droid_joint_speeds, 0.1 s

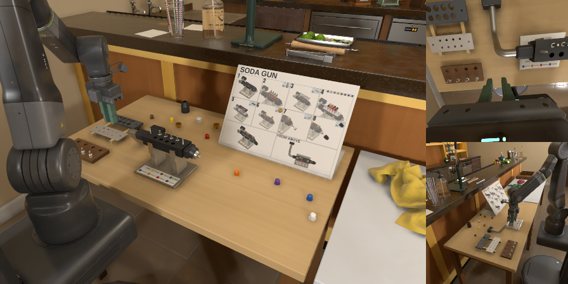R joints -36 18 111 -1 51 37, 366 143 946, 0 -1 -100, 0 -100 1, 19. Torso joints 428. Base. Camera -220 -609 1416, 72 44 -54, 51 -86 -2

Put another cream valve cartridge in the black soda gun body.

[-0.63, 0.17, 0.03, 0.00, -0.21, 0.63, 0.82, 0.000, 0.000, 0.000, 0.00]
